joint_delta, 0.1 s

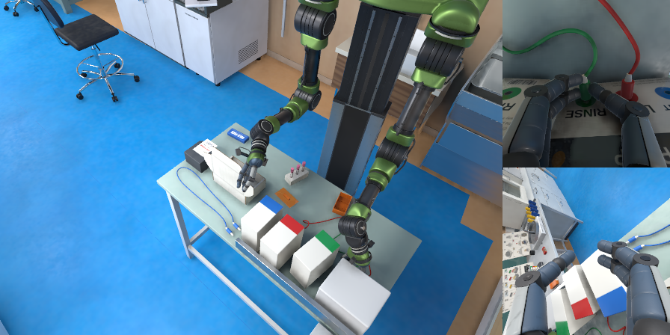R joints 8 -11 114 62 -36 93, 594 -220 1155, 78 0 -63, -50 -61 -62, 30, tips 0 -24 145, 12 24 147, -12 23 147. L joints -3 14 67 -39 -70 -99, 573 257 918, 3 -2 -100, 39 92 -1, 7, tips 0 11 142, 12 -13 146, -12 -13 146. Torso joints 841. Base. Camera 1250 206 2206, -55 -33 -77, -51 86 0

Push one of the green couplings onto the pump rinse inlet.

R500502497500500500501t500500500i500500500m500500500 L498511490499509508493t500479489i500519491m500520491 B500500500
